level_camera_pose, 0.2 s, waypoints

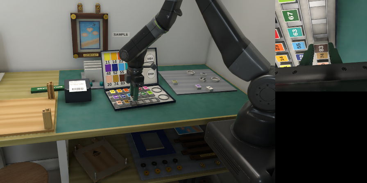R 11 537 1027, 0 100 0, 35 0 -94, 33. Base. Camera 1382, 2 45 89, 100 -5 0
R503634507500600500535500406033 B500500500

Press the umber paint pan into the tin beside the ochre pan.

R503634507500600500535500406023
